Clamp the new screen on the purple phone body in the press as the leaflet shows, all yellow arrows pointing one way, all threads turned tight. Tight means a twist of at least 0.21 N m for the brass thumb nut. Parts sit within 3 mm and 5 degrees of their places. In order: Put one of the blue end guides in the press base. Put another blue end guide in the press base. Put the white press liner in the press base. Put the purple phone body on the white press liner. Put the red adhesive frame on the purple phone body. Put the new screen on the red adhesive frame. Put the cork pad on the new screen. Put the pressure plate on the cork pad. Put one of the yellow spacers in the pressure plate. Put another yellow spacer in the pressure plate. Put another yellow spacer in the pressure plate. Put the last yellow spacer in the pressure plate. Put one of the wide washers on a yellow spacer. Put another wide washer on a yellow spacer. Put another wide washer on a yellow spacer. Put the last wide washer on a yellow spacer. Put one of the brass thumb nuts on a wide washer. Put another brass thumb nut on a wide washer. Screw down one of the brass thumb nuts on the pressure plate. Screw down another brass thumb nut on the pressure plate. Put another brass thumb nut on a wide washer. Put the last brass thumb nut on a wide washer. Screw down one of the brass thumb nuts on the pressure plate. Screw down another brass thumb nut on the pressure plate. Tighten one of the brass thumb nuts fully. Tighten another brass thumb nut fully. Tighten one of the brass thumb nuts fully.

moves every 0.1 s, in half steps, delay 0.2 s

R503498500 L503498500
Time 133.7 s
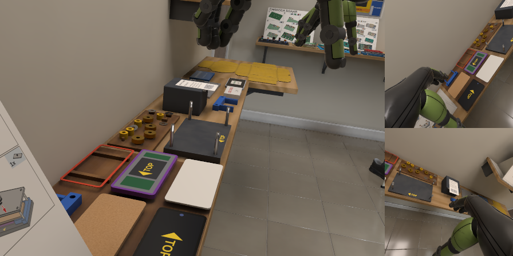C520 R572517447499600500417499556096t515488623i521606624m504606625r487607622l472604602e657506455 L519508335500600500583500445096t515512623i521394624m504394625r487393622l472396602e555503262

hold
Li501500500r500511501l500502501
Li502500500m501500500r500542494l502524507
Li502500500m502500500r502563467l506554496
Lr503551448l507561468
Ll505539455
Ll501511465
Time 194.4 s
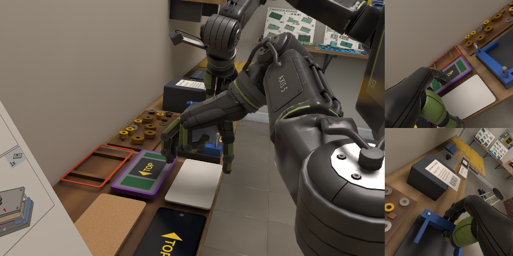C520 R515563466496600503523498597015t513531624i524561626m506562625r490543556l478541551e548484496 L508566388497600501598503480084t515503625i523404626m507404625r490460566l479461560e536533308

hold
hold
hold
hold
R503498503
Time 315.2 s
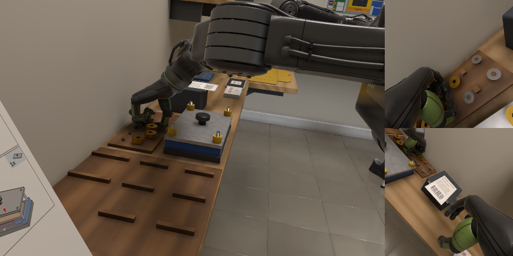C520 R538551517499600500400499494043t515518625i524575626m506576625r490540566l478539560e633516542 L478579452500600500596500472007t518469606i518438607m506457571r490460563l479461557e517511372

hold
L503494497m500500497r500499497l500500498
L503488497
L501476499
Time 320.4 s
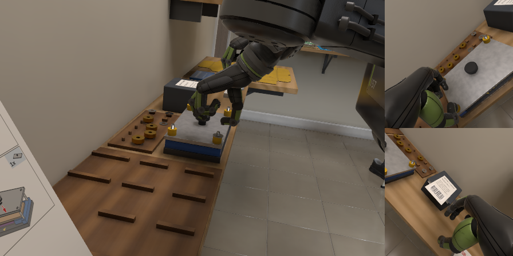C520 R538551517499600500400499493043t515518625i524575626m506576625r490540566l478539560e633516542 L513561423499600500594501466016t517475606i517431608m506456574r490460566l479461560e519496341

L435506587511526494500
L435504587511528494500
L435506587511528494500
L436512586511526494500
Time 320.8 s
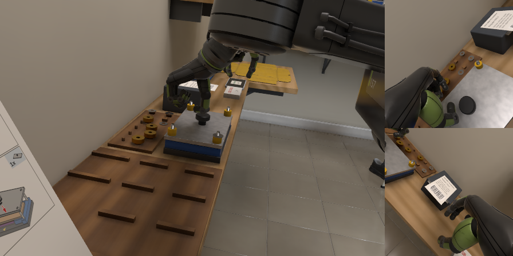C520 R538551517499600500400499494043t515518625i524575626m506576625r490540566l478539560e633515542 L499562442505600507586499449016t517475606i517431608m506456574r490460566l479461560e517500349

L450528569510520493500e498536559
L472550537506512497500e499536541
L490548513
L499524501
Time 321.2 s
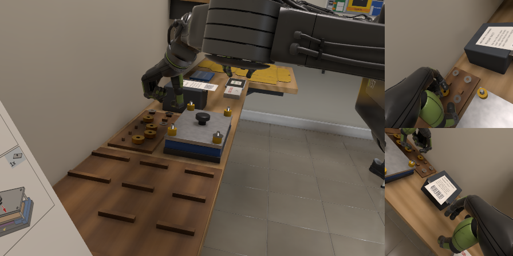C520 R537551517499600500400499494043t515518625i524575626m506576625r490540566l478539560e633516542 L487567459512599511576498435016t517475606i517431608m506456574r490460566l479461560e516507362

hold
hold
hold
L501512499496508504500
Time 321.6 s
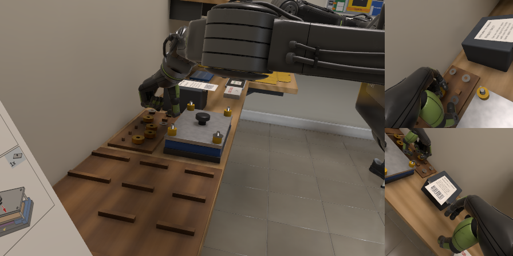C520 R538551517499600500400499493043t515518625i524575626m506576625r490540566l478539560e633515542 L486572460511599512575499434016t517475606i517431608m506456574r490460566l479461560e516511364

L501524499492514509500
L503526500492512509500
L501520499494508506500
L501516499
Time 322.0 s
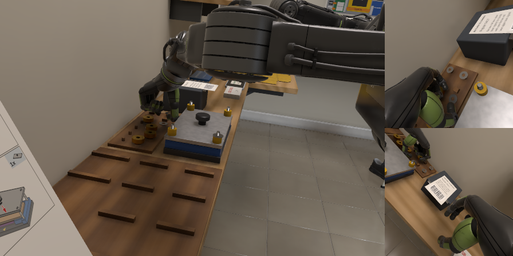C520 R538551517499600500400499494043t515518625i524575626m506576625r490540566l478539560e633515542 L486576460508599507571499429016t517475606i517431608m506456574r490460566l479461560e516512365

L501514499
L501508499
hold
Lt500495500i500505500
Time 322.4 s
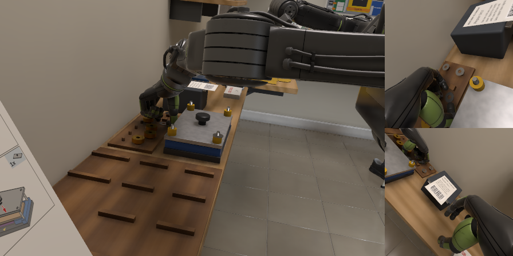C520 R538551517499600500400499494043t515518625i524575626m506576625r490540566l478539560e633515542 L486579460506600505569500428016t517475606i517431608m506456574r490460566l479461560e516514366

hold
Li500505500
Li501505500
Li501505500
Lt501498500i501505500
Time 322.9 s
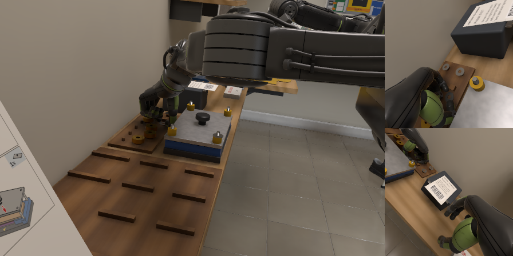C520 R538551517499600500400499493043t515518625i524575626m506576625r490540566l478539560e633515542 L486579460506600506569500428009t517470606i518436608m506456574r490460566l479461560e516514366

Lt501501499i500501499
Lt501498498i500503498m500500498r500500497l500500498
Lm500500497
Lt500496499i500504499m500500497r500500497l501500497
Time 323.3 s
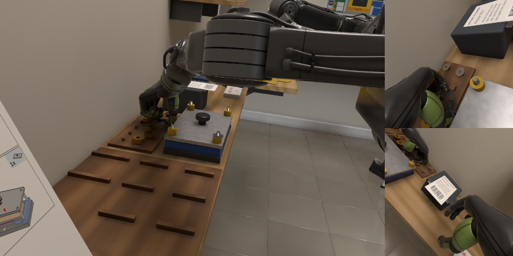C520 R538551517499600500400499493043t515518625i524575626m506576625r490540566l478539560e633515542 L486579460506600506569500428008t517470607i518439608m506456574r490460566l479461560e516514366

Lm500500497r500500497l501500497
Lm500500497r500500497
Lm500500497r500500497l500500498
hold
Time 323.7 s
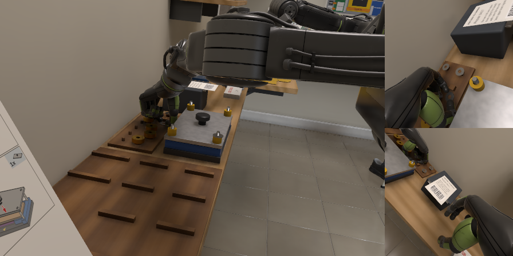C520 R538551517499600500400499493043t515518625i524575626m506576625r490540566l478539560e633515542 L486579460506600506569500428008t518470606i518438608m506456571r490460563l479461557e516514366

L500492497m500500497r500499497l500499498
L500482497
L501470499
L503462491m500499498r499499499l500499499
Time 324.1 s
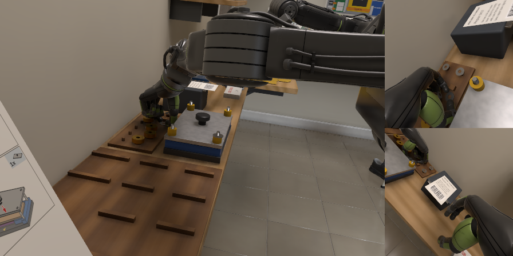C520 R538551517499600500400499494043t515518625i524575626m506576625r490540566l478539560e633515542 L486579460507600505569499428008t518470607i518438608m506456567r491460560l479461554e516514366

L508454463500500503500e498466462
L514452430e499458429
L518458406497500503500
L522466396
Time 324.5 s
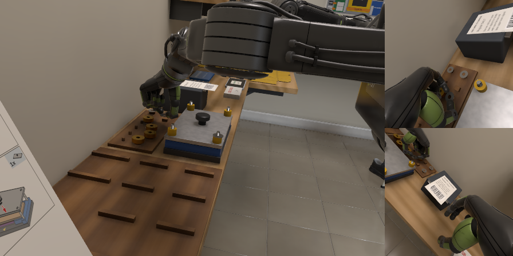C520 R538551517499600500400499494043t515518625i524575626m506576625r490540566l478539560e633515542 L487572457506600505569500428008t518469607i518438608m506455564r490458558l479459553e515510362

L522472394496500501500
L521476398496500501500e523478405
L518484415e523484425
L515494433497500500500
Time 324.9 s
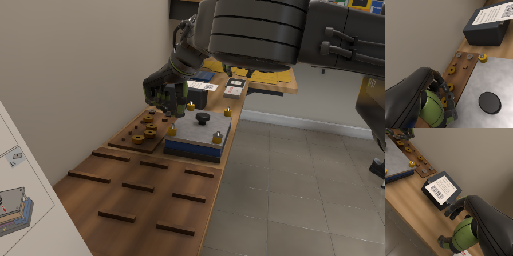C520 R537551517499600500400499493043t515518625i524575626m506576625r490540566l478539560e633515542 L491564436504600504569500428008t518469607i518438608m506455564r490458558l478459553e517504342

L508498463
L503498486
hold
hold
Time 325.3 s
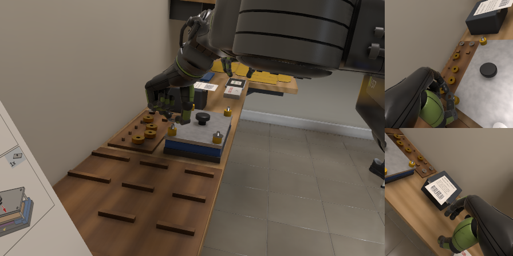C520 R538551517499600500400499493043t515518625i524575626m506576625r490540566l478539560e633516542 L494563422503600502569500428008t518469607i518438608m506455564r490458558l478459553e521502329

hold
L501502499501500501500
L501506499504500501500
L503508497504500501500
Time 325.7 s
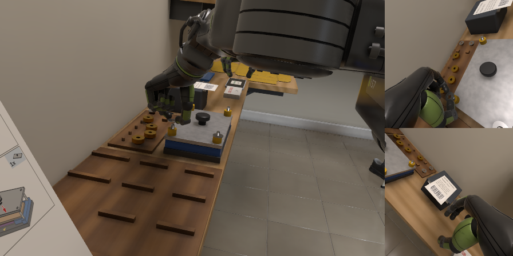C520 R538551517499600500400499494043t515518625i524575626m506576625r490540566l478539560e633516542 L494563422503600502569499428008t518469607i518438608m506455564r490458558l478459553e521502329

L503506497
L501506499
L501506499
L501508499
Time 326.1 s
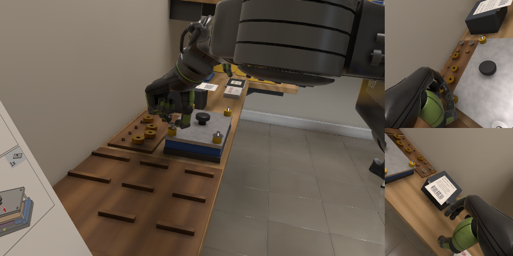C520 R538551517499600500400499493043t515518625i524575626m506576625r490540566l478539560e633516542 L494565422502600504569501428008t518469607i518438608m506455564r490458558l478459553e522503328

L501508499t499498498i501505497r500499499
hold
hold
hold
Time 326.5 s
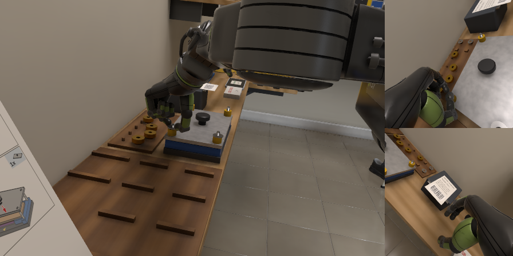C520 R538551517499600500400499494043t515518625i524575626m506576625r490540566l478539560e633516542 L494567422502600504569501428008t517469607i518438608m506455564r490458557l478459552e521504328

Lt500499499i500503499
Lt501500500i500500501
Lt500502500i500498500
Lt500505500i500495500
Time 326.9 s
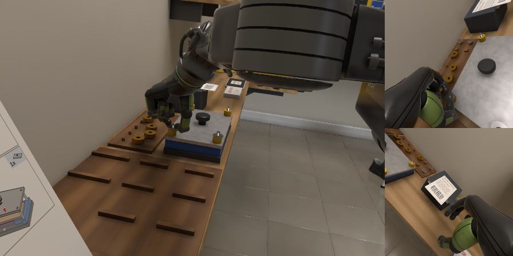C520 R538551517499600500400499493043t515518625i524575626m506576625r490540566l478539560e633516542 L494567422502600504569501428008t517469606i518438608m506455564r490458557l479459552e521504328

Lt499505501i499494500m500501502r500500502l500500502
Lt500503500i499495500m500501505r500502503l500501504
Lm500500506r500503504
Li500499499m500500506r500502504l500500503
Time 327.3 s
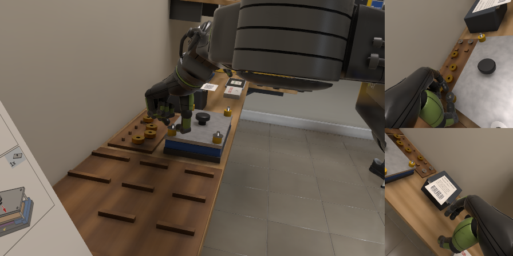C520 R538551517499600500400499493043t515518625i524575626m506576625r490540566l478539560e633516542 L494566422502600504569501428015t516474607i517433608m506456565r490458558l478459553e521504328

Lm500500505r500502503l500500502
Lr500500502
Lr500500502l500500501
Lm500500501l501500501
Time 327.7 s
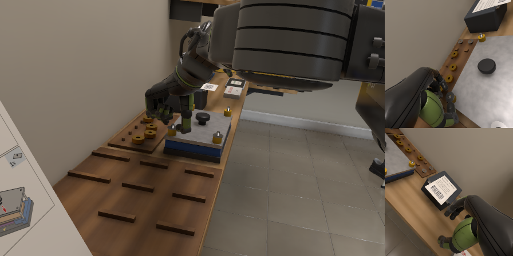C520 R538551517499600500400499494043t515518625i524575626m506576625r490540566l478539560e633516542 L494566422502600504569501428016t517474606i517431608m506456573r490461563l478460557e521504328

Lr500500502
L500486508t500501500r500499501
L499466527r500499501l500501501
L497466558499498501500r500499501
L494490595497496503500e473488602
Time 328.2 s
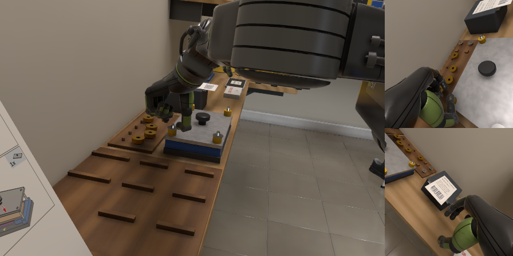C520 R538551517499600500400499493043t515518625i524575626m506576625r490540566l478539560e633516542 L494565423502600504569501428016t517475606i517431608m506456574r490460565l479460558e521504329

L491510619497494503500e475496626
L488516625497494503500
L489516623499494501500
L491514622499494501500
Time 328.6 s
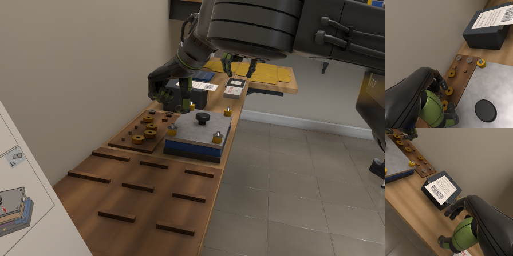C520 R538551517499600500400499494043t515518625i524575626m506576625r490540566l478539560e633515542 L491564445501600502572501430017t517475606i517431608m506456574r490460566l478461559e516501348

L492518609499494501500
L494524586500494503500
L497522555500496503500e517536563
L498510523
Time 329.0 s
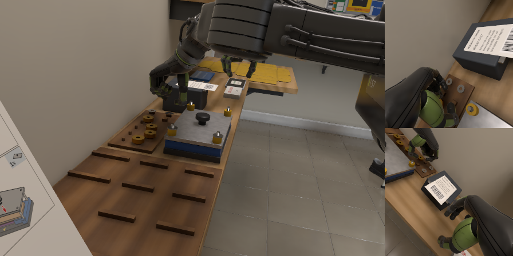C520 R538551517499600500400499494043t515518625i524575626m506576625r490540566l478539560e633515542 L489568470501600500574499433017t517475606i517431608m506456574r490460566l478461559e518507376

hold
hold
hold
L503518497e501522499
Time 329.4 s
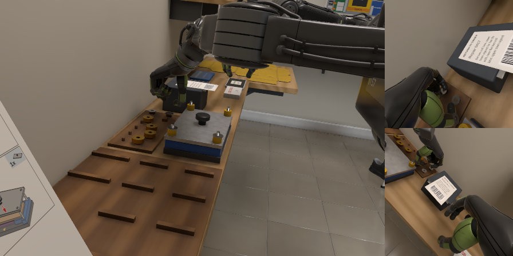C520 R537551517499600500400499493043t515518625i524575626m506576625r490540566l478539560e633515542 L488570475500600499575500434017t517475606i517431608m506456574r490460566l478461559e520511384

L503536497e501544501
L501536496e503544497
L501524496e503530497
L500508497
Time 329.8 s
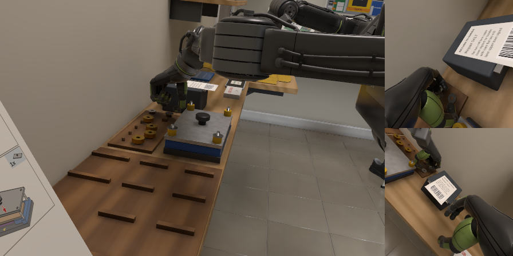C520 R538551517499600500400499494043t515518625i524575626m506576625r490540566l478539560e633515542 L489575475500600499575500434017t517475606i517431608m506456574r490460566l478461559e520516384

hold
L501498499
Lt501495500i501505500
hold
Li500505500
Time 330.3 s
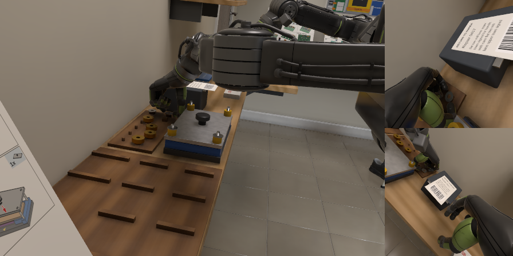C520 R538551517499600500400499494043t515518625i524575626m506576625r490540566l478539560e633516542 L488578475500600500575500434017t517475606i517431608m506456574r490460566l478461559e520519383

Lt500498500i500505500
Li500505500
Lt500498500i501505500
Lt500501499i500501499
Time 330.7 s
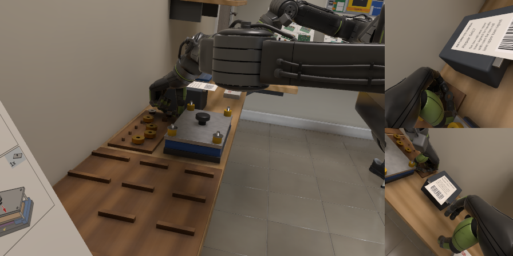C520 R538551517499600500400499494043t515518625i524575626m506576625r490540566l478539560e633515542 L488578475500600500575500434009t518470606i518437608m506456574r490460566l478461559e520519383

Lt500498498i500502498m500500498r500500498l501500498
Lm500500497r500500497
Lt500497499i500503499m500500497l501500497
Lt500498500m500500497r500500497
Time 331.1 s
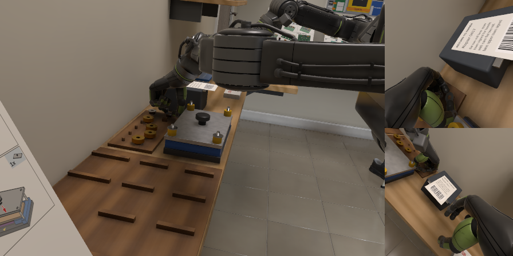C520 R538551517499600500400499494043t515518625i524575626m506576625r490540566l478539560e633515542 L488578475500600500575500434008t517470606i518439607m506456574r490460566l479461559e520519383

Lm500500497r500500497l500500498
Lm500500497r500500497l500499498
L501498499
L501490499
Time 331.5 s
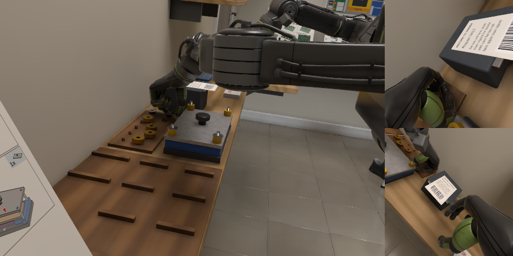C520 R538551517499600500400499493043t515518625i524575626m506576625r490540566l478539560e633515542 L488578475500600500575500434007t518469606i518439608m506456569r490460562l479461556e520519383

L501480499m500500498r500499499l500499499e501506499
L503464497e500504497
L506452494
L524434490
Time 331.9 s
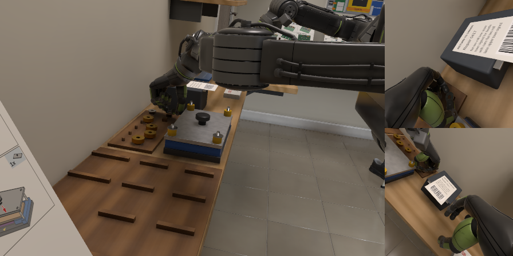C520 R537551517499600500400499494043t515518625i524575626m506576625r490540566l478539560e633515542 L488576475500600500575500434006t518469607i518439608m506456567r490460560l479460554e520520383

L551428482
L580450472
L601480462
L611496460e494492477
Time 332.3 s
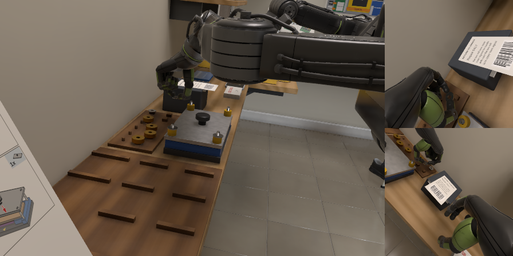C520 R537551517499600500400499493043t515518625i524575626m506576625r490540566l478539560e633515542 L494563473499600500575500434006t518469607i518439608m506456566r490459559l479459554e519515380

L610500462e497492486
L593506467e498500493
L572510475e500504500
L541508484
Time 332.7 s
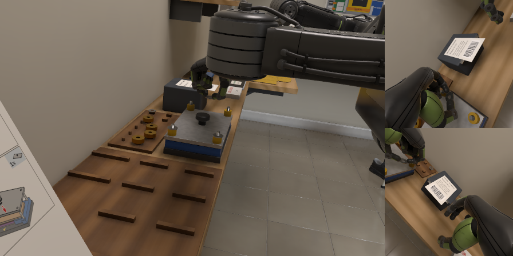C520 R538551517499600500400499494043t515518625i524575626m506576625r490540566l478539560e633515542 L516561465499600500575501434006t518469607i518439608m506456566r490459559l479459554e517513374

hold
hold
hold
hold
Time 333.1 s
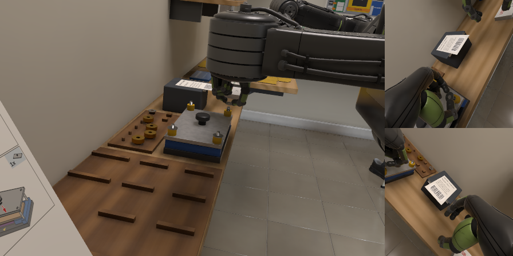C520 R538551517499600500400499494043t515518625i524575626m506576625r490540566l478539560e633515542 L526562462499600500575500434006t518469607i518439608m506456566r490459559l479459554e517514374

L504502501497500503500
L504504501497500506500
L504506501497500506500
L503508497
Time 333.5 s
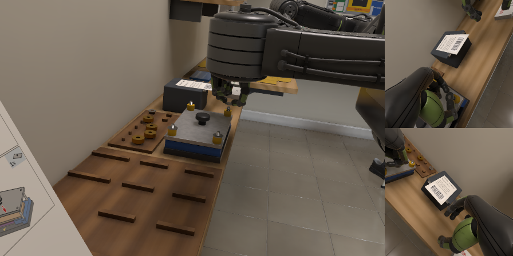C520 R538551517499600500400499493043t515518625i524575626m506576625r490540566l478539560e633515542 L526563462499600499575500434006t518469607i518439608m506456566r490459559l479459554e517513374

L500508497
L500506497
L501508499
L501498499
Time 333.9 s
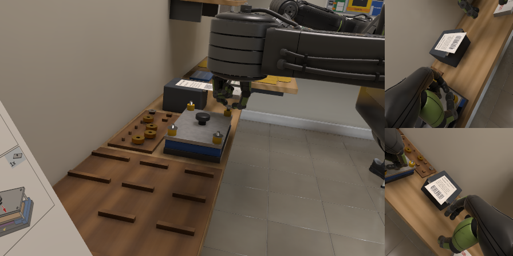C520 R538551517499600500400499494043t515518625i524575626m506576625r490540566l478539560e633515542 L526564462496600498575501434006t518469606i518439608m506456566r490459559l479459554e518514376

hold
hold
hold
hold
